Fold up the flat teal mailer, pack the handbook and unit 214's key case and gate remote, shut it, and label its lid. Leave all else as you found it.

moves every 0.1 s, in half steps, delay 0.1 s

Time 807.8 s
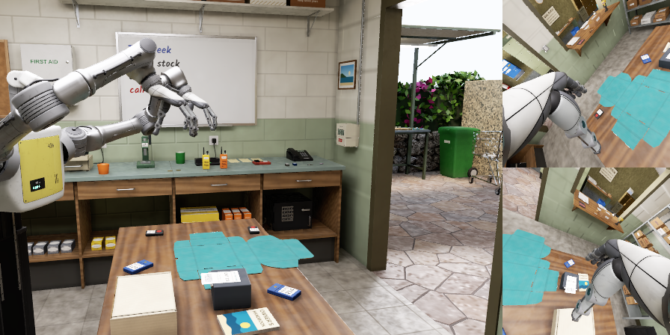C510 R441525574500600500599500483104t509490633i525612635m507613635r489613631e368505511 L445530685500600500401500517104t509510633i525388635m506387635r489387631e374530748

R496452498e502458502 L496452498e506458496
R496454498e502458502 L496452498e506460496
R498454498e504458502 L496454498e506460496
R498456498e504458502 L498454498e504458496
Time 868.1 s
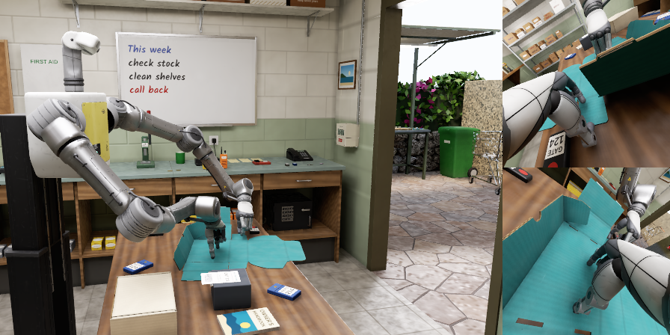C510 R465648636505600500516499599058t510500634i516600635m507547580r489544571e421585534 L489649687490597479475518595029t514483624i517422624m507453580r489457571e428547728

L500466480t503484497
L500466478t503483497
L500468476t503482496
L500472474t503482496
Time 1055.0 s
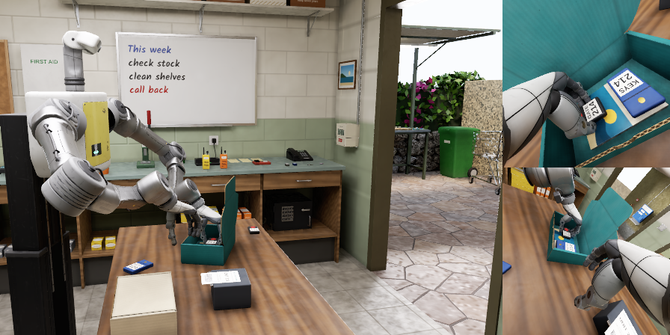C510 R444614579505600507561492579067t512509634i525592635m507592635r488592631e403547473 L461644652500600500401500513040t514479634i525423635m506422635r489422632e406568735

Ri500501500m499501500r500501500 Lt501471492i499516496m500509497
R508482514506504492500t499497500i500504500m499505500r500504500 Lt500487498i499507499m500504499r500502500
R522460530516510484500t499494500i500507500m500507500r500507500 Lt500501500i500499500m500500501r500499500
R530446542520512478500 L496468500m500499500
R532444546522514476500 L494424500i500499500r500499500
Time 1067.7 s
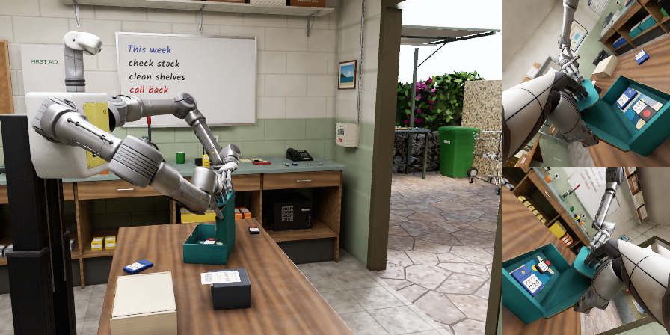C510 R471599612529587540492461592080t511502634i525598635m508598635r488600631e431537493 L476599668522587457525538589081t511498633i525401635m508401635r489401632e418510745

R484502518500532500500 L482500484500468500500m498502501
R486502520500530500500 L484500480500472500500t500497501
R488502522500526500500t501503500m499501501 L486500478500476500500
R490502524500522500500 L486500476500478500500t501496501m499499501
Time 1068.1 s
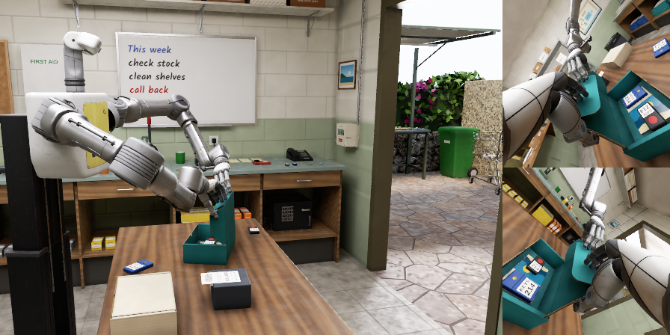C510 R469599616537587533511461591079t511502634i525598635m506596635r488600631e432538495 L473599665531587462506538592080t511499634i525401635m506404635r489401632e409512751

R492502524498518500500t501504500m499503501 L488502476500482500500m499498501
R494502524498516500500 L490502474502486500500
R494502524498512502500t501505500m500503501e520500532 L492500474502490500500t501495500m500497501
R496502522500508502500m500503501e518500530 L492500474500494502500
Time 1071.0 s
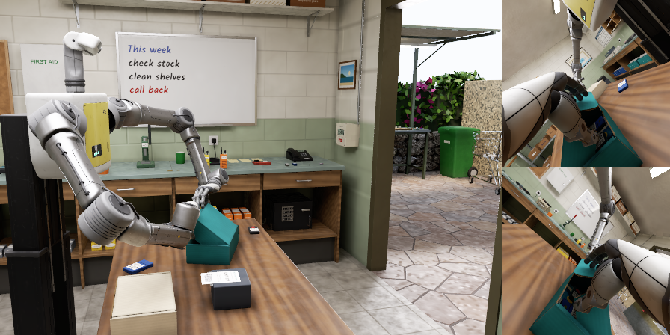C510 R444617619507579560483441579081t511503634i525600635m507600635r488602632e412572494 L449617667497580439531558575081t511497634i525400635m506400635r488400631e415527746

L492486498514480506500t501493500i500507500m500508500
L488478498522472508500t502490500i500510500m500510500r500501500
L486476500524468508500t502489500i500511500m500511500r499500500
L488476498524468508500t500498500i500502500m500501500
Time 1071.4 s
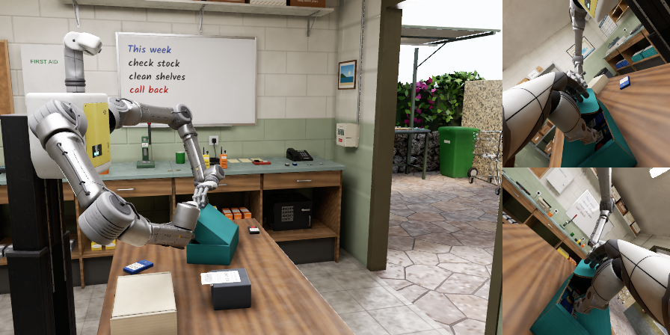C510 R445617619507579560483441579082t511502634i525600635m507600635r489601631e412572494 L448615667500585447520552583068t512491634i525407635m506407635r489400631e411522750

L488476496522468508500t501488499i499507499m500504499r500502500
L490476496522470508500t500501500i500502500m500502500r500501500
L492478496522470508500t500498500i500504500m500505500r500505500
L494478494522468508500t500496500i500503500m500501500r500507500
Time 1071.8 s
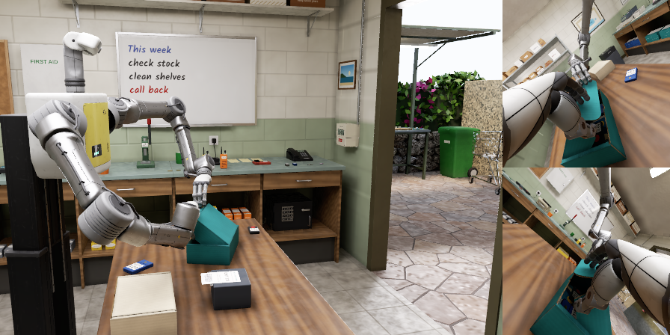C510 R444617619507579560483441579082t511502634i525600635m507600635r489601631e412572494 L446611668505593463497537593051t513482634i525415635m506413635r488401631e403514755

Rr500495501 L494480494524468508500t501482497i499509499m500504499r500510500
L494480494524470508500t500499500i500500501m500501500r500501500
L496484492522470508500i500498501r500508500
L498486490522468508500
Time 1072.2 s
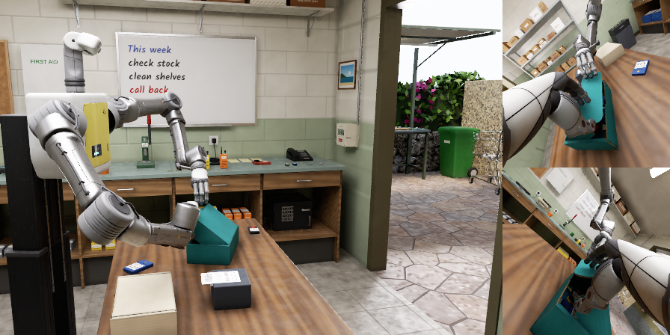C510 R444617619507579560483441579082t511502634i525600635m507600635r489601631e412572494 L445607668505598480473521594038t515473633i524421635m506417635r488410631e399509756

L498488490520468508500
L500488480514466506500
L504494468508462504500
L506498458506462504500
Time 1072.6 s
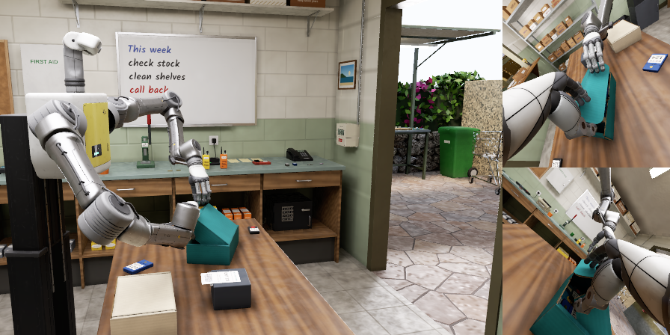C510 R444617619507579560483441579082t511502634i525600635m507600635r489601632e412572494 L445605666502600495451506587049t513482634i525417636m506416635r488416631e399509756

Rr500495500 L507500452504462504500
L509500450504462504500
L509500450504460504500
L507500450504460504500
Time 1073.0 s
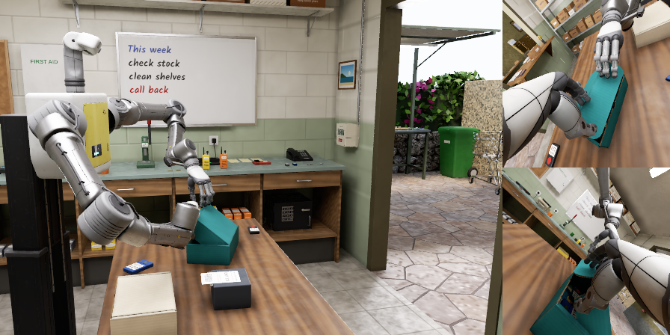C510 R444617619507579560483441579082t511502634i525600635m507600635r489601631e412572494 L447605657499600498428501570049t513482634i525417636m506416635r488416631e406520753

L507500450504462504500
R506484492496504502500 L506510458504468502500
R522452478486510506500 L504524472504478500500
R552448477480514508500 L500526486502488500500
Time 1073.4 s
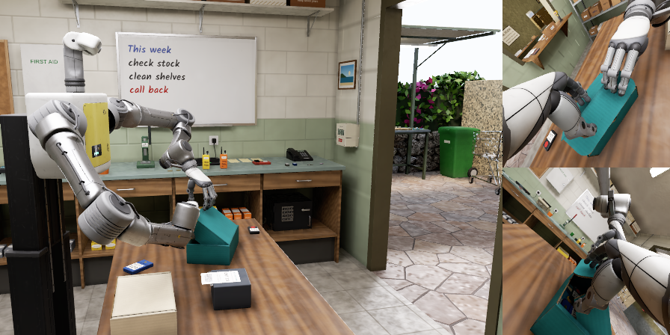C510 R445616618507580559484442580082t511502634i525600635m507600635r489600631e412571494 L449606648496600500412497548049t513482634i524417636m506416635r488416631e417531745

R584474493478516508500r500501500 L498516496
R604500509478514508500r500504500 L498506500
R612508515480514506500 Li501500499
R614510513480514506500r500503500
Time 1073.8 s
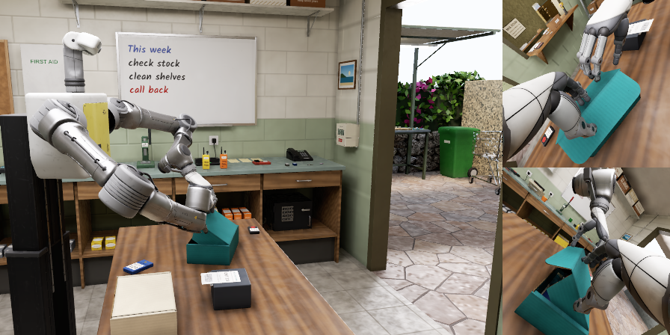C510 R461611616508588546496454589082t511502634i525600635m507600635r489598632e427553496 L449609646496600500410496542049t513482634i524416636m506416635r488416631e419535742

R612512511480514506500e563458573
R602518517478514506500e557464581
R586534529476514506500
R556554547478516506500
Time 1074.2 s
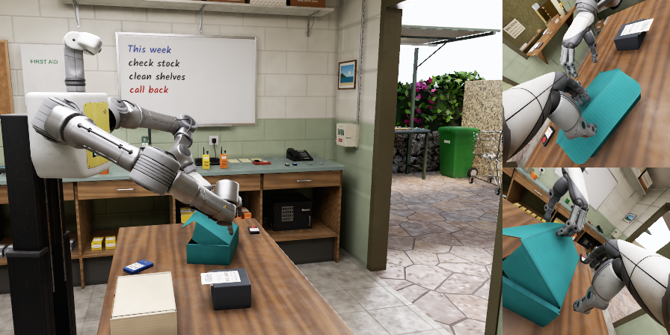C510 R485615619506595532507468594082t511502634i525600635m507600635r489601632e440544511 L450610646496600501410496543049t513482634i525416635m506416635r488416631e419535742

R523572562478516506500
R497586570478514506500 Li500501501
R491590574478514504500
R491570560484510502500
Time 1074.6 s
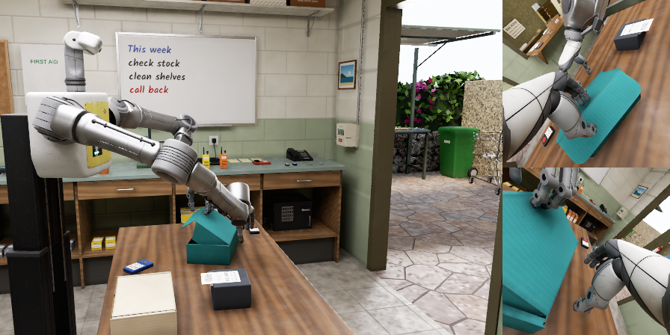C510 R492629630503599516519484597082t511502634i525600635m507600635r489601632e448543533 L450609646496600501410496543050t513482634i525416635m506416635r488416631e419535742

R492534530
R494508506498502500500 Li499502500
hold
hold
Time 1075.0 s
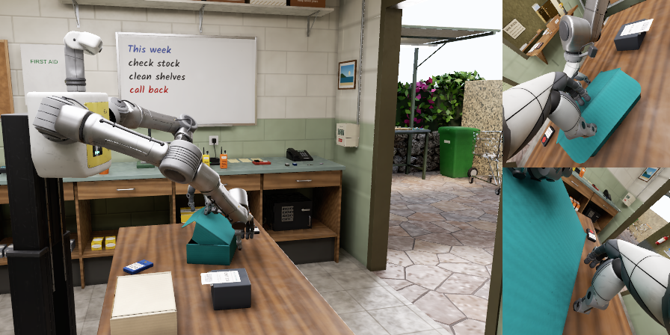C510 R491639638502600508524491597082t511502634i525600635m507600635r489601632e449545546 L450609646496600500410497543050t513482634i525415636m506416635r488416631e419535742

hold
hold
hold
R496498498 Li500502499
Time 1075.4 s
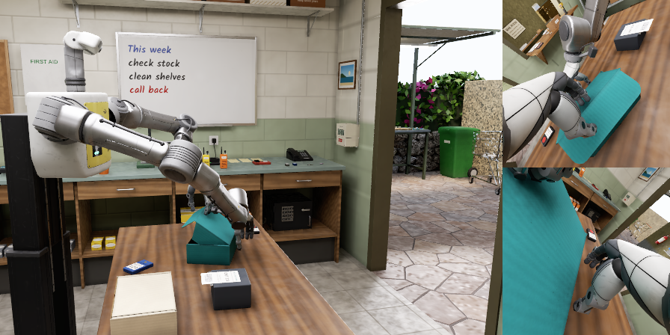C510 R491639638502600508524491597082t511502634i525600635m507600635r489601632e449545546 L450609646496600500410496543050t513482634i525416636m506416635r488416631e419535742

hold
R496500498 Li500503499
hold
hold
R480496500 L498500498500500490500
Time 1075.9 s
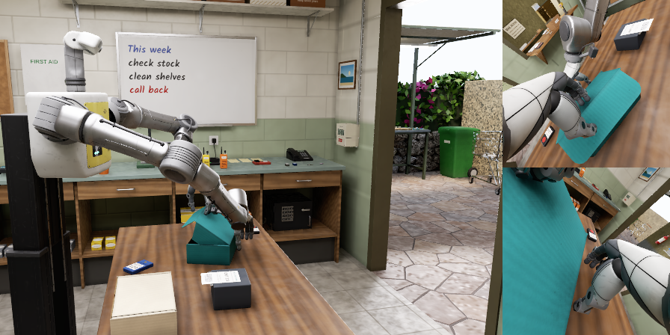C510 R491639638502600508524491597082t511502634i525600635m507600635r489601632e449545546 L450610646496600500410496543049t513482634i525416635m506416635r488416631e419535742

R466496500 L498502498498500478500i500503500
R474496500 L496504498498502472500
L496506498498502470500
L498508498498500470500i501500501
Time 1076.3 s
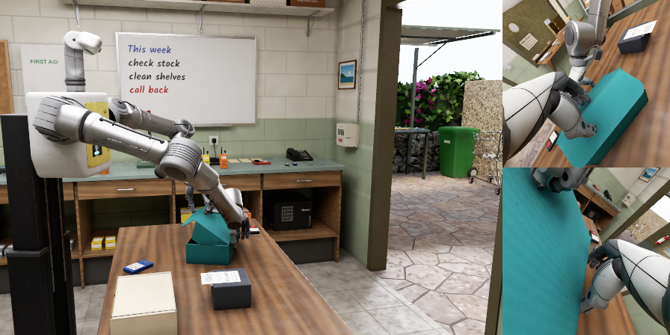C510 R487639638502600508524491597082t511502634i525600635m507600635r489601632e449543545 L450610646511599499410510543048t513482634i525419635m506416635r488416631e415541743

L500512498496500472500i501499501
R496498498 L500514498496500474500i500498500
L498516498498500472500e478538498
Rt500499500 L498518498498500470500
